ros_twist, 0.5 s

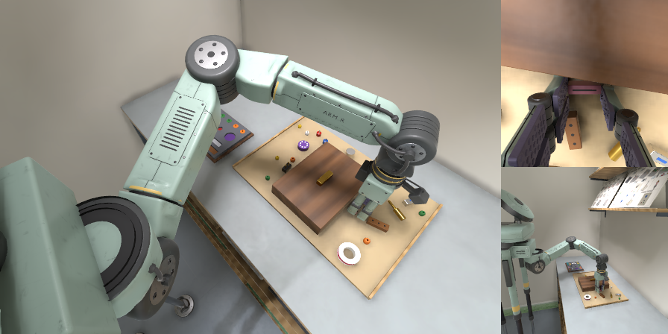R 699 -114 34, 0 0 -100, 96 26 0, 33. Base. Camera 330 -181 587, 32 48 -81, 81 -59 -3

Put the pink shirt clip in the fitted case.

twist: {linear: {x: 0.000, y: 0.000, z: 0.056}, angular: {x: 0.00, y: 0.00, z: 0.00}}
gripper: {position: 0.000}
cmd_vel: {linear: {x: 0.000, y: 0.000}, angular: {z: 0.000}}
